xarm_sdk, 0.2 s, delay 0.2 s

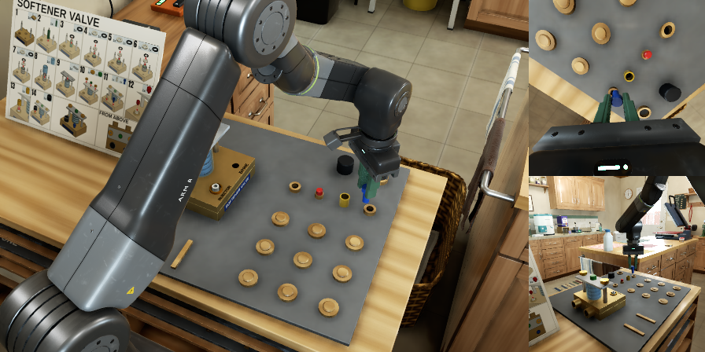R 628 -217 909, 0 0 -100, 69 73 0, 21. Base. Camera -120 -365 1677, 63 32 -71, 44 -90 -1
arm.set_servo_cartesian([628.0, -216.9, 908.6, 179.8, -0.1, 136.7])
arm.set_gripper_position(159)
base.move(0.0, 0.0, 0.0)

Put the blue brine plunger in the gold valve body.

arm.set_servo_cartesian([615.0, -128.7, 942.1, 179.8, -0.1, 136.7])
arm.set_gripper_position(91)
